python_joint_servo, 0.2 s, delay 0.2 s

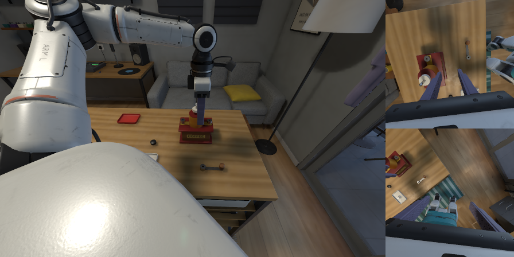R joints 153 10 -116 76 -28 99 -125, 370 -40 435, 0 0 -100, 0 -100 0, 128. L joints -37 123 40 105 115 -82 -11, 429 342 200, 0 -1 -100, -70 -72 0, 51. Torso joints 392. Base. Head 47 42. Camera 127 61 507, 51 54 -67, 73 -68 0
right.servo_j([2.679, 0.170, -2.032, 1.319, -0.492, 1.731, -2.175])
right.gripper.move(0.128)
left.servo_j([-0.638, 2.149, 0.694, 1.825, 2.012, -1.427, -0.185])
left.gripper.move(0.051)
torso.move(0.392)
base.move(0.000, 0.000, 0.000)
head.move(0.821, 0.732)

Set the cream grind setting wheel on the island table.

right.servo_j([2.680, 0.169, -2.031, 1.317, -0.492, 1.733, -2.175])
left.servo_j([-0.670, 2.204, 0.713, 1.484, 2.056, -1.552, -0.448])
